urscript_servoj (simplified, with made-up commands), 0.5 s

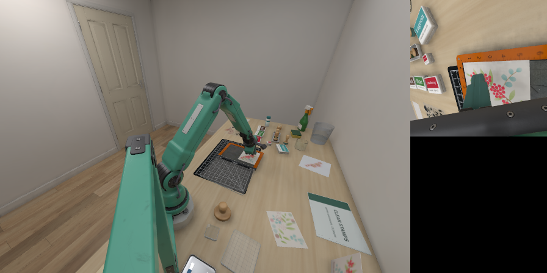R joints -22 35 105 4 -110, 541 221 55, 53 22 -82, -58 -61 -54, 0. Camera 7 -433 613, 26 83 -49, 96 -30 0
servoj([-0.3877, 0.6173, 1.8407, 0.0703, -1.9208])
rq_move(255)

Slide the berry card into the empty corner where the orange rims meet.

servoj([-0.3854, 0.6769, 1.8384, 0.0135, -1.9228])
